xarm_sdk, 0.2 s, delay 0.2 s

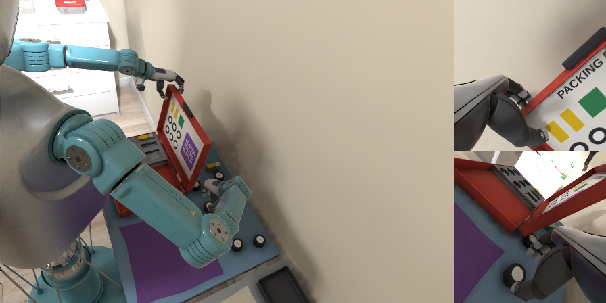R 334 -423 64, 0 1 -100, 64 76 0, 54, tips 15 12 124, 21 82 125, 5 81 125. L 602 -123 265, 23 -20 -95, -71 63 -30, 50, tips 15 -14 124, 21 -79 125, 4 -79 125. Base. Camera -271 -560 986, 68 13 -72, 34 -93 16
right.set_servo_cartesian([334.0, -422.9, 63.6, 179.9, -0.4, 139.9])
right.set_gripper_position(478)
right.move_thumb(15.1, 12.3, 124.2)
right.move_index(20.7, 81.5, 125.1)
right.move_middle(4.5, 81.0, 125.4)
left.set_servo_cartesian([601.9, -122.9, 265.3, -162.3, 0.2, -131.4])
left.set_gripper_position(442)
left.move_thumb(15.2, -14.4, 124.4)
left.move_index(21.1, -79.3, 125.4)
left.move_middle(4.1, -79.4, 125.1)
base.move(0.0, 0.0, 0.0)

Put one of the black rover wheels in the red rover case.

right.set_servo_cartesian([336.1, -423.8, 60.0, 180.0, -0.1, 139.8])
right.set_gripper_position(480)
right.move_thumb(15.1, 12.4, 124.2)
right.move_index(20.7, 81.7, 125.1)
right.move_middle(4.6, 81.0, 125.3)
left.set_servo_cartesian([601.9, -122.9, 265.3, -162.2, 0.2, -131.4])
left.set_gripper_position(441)
left.move_thumb(15.4, -14.1, 124.4)
left.move_index(21.0, -78.7, 125.5)
left.move_middle(4.2, -79.3, 125.1)
base.move(0.1, 0.1, 0.0)
